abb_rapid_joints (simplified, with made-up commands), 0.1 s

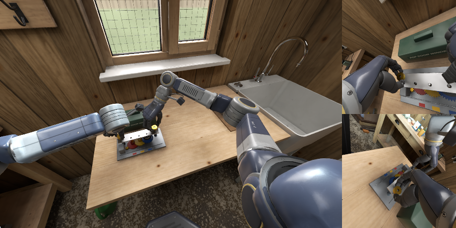R joints 27 81 -77 66 112 -87 -73, 507 -70 85, 0 0 -100, -37 93 0, 18, tips 14 31 123, 24 66 125, 5 64 124, -10 40 63, -21 39 56. L joints 24 90 -90 101 54 -99 104, 503 95 86, 0 0 -100, -87 -49 0, 19, tips 15 -31 123, 24 -65 125, 6 -64 124, -10 -40 63, -21 -39 57. Torso joints 517. Base. Head -18 43. Camera 114 -26 543, 69 -23 -69, -31 -95 0
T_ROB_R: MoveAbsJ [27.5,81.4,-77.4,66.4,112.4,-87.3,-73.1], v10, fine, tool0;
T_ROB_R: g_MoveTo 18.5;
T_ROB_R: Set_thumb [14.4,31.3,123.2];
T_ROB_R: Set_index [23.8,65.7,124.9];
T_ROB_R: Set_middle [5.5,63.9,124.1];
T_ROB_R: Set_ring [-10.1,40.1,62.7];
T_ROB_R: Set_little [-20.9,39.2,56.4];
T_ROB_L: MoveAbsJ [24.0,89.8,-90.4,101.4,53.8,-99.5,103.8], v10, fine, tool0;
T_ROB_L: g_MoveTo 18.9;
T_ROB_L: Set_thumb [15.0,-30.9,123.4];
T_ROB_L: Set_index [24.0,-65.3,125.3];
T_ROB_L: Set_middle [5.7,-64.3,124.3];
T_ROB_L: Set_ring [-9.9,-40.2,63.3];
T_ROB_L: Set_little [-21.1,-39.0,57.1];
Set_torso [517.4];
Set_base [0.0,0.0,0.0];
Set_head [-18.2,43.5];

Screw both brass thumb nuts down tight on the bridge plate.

T_ROB_R: MoveAbsJ [34.7,80.9,-79.2,77.8,107.4,-74.8,-52.2], v500, fine, tool0;
T_ROB_R: g_MoveTo 3.1;
T_ROB_R: Set_thumb [16.6,50.0,117.4];
T_ROB_R: Set_index [21.8,52.7,121.9];
T_ROB_R: Set_middle [5.2,53.2,120.4];
T_ROB_R: Set_ring [-10.1,40.2,61.1];
T_ROB_R: Set_little [-20.9,39.2,54.5];
T_ROB_L: MoveAbsJ [31.6,89.9,-90.4,106.6,52.7,-87.0,86.9], v400, fine, tool0;
T_ROB_L: g_MoveTo 3.1;
T_ROB_L: Set_thumb [17.0,-49.9,117.4];
T_ROB_L: Set_index [22.0,-51.2,121.6];
T_ROB_L: Set_middle [5.3,-52.6,120.6];
T_ROB_L: Set_ring [-9.9,-40.2,60.3];
T_ROB_L: Set_little [-20.5,-40.0,55.0];
Set_base [0.0,-0.1,0.0];
